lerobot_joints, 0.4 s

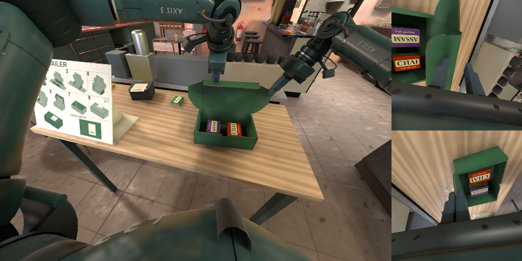R joints 98 25 -80 44 -70 95 -65, 616 -172 181, -1 45 -89, -100 1 1, 2. L joints 124 13 -110 78 -84 70 -27, 593 35 238, 54 -1 -84, 84 -1 54, 30. Torso joints 256. Base. Head 11 43. Camera 110 16 409, 72 15 -68, 20 -98 0
{"right_j1.pos": 97.8, "right_j2.pos": 24.9, "right_j3.pos": -79.7, "right_j4.pos": 44.1, "right_j5.pos": -69.5, "right_j6.pos": 95.0, "right_j7.pos": -65.4, "right_grip.pos": 1, "left_j1.pos": 124.1, "left_j2.pos": 13.3, "left_j3.pos": -110.4, "left_j4.pos": 78.1, "left_j5.pos": -84.2, "left_j6.pos": 70.4, "left_j7.pos": -26.9, "left_grip.pos": 27, "t1.pos": 255.8, "forward.pos": 0.0, "left.pos": 0.0, "turn_left.pos": 0.0, "pan.pos": 11.4, "tilt.pos": 43.0}

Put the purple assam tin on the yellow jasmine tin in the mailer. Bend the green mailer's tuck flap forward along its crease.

{"right_j1.pos": 97.8, "right_j2.pos": 24.8, "right_j3.pos": -79.7, "right_j4.pos": 43.7, "right_j5.pos": -69.5, "right_j6.pos": 95.2, "right_j7.pos": -65.5, "right_grip.pos": 0, "left_j1.pos": 122.5, "left_j2.pos": 16.9, "left_j3.pos": -105.9, "left_j4.pos": 66.8, "left_j5.pos": -76.3, "left_j6.pos": 75.9, "left_j7.pos": -41.7, "left_grip.pos": 27, "t1.pos": 255.8, "forward.pos": 0.0, "left.pos": 0.1, "turn_left.pos": 0.0, "pan.pos": 11.4, "tilt.pos": 43.0}
